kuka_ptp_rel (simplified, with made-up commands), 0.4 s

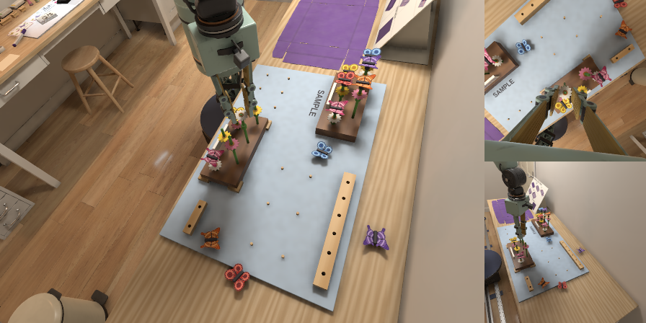R joints -17 32 113 0 34 -8, 690 196 1011, 0 0 -100, 43 -90 0, 35. Torso joints 158. Base. Camera 1179 317 1531, -53 -17 -83, -7 99 -15

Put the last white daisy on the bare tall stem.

PTP_REL {A1 -0.18, A2 0.56, A3 0.55, A4 -0.02, A5 -1.12, A6 0.20}
GRIP(31.8)
